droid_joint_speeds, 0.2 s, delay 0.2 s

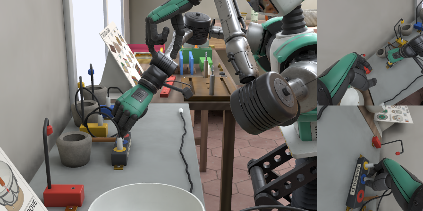R joints 113 9 -103 92 -116 46 -165, 536 158 913, 46 -12 -88, 26 97 0, 0, tips 13 37 125, 16 60 127, 7 44 70, -10 41 62, -21 39 57. L joints 94 64 -30 121 84 -115 46, 414 265 1159, 0 -1 -100, -100 1 0, 16, tips 15 -26 124, 15 -68 125, 6 -44 74, -9 -40 66, -21 -39 59. Torso joints 187. Base. Camera 321 1241 1343, 10 -95 -30, -99 -11 -1

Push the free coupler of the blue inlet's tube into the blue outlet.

[0.03, -0.01, 0.03, 0.04, -0.04, 0.04, 0.09, 1.00, -0.008, -0.081, 0.019, -0.013, 0.076, 0.020, 0.000, 0.000, 0.015, 0.000, 0.000, 0.012, 0.004, -0.006, 0.011, 0.00, 0.00, 0.01, 0.01, 0.01, -0.01, 0.01, 0.84, 0.000, 0.000, 0.000, 0.000, 0.000, 0.000, 0.000, 0.000, 0.000, 0.000, 0.000, 0.000, 0.000, 0.000, 0.000, 0.000, 0.000, 0.000, 0.00]
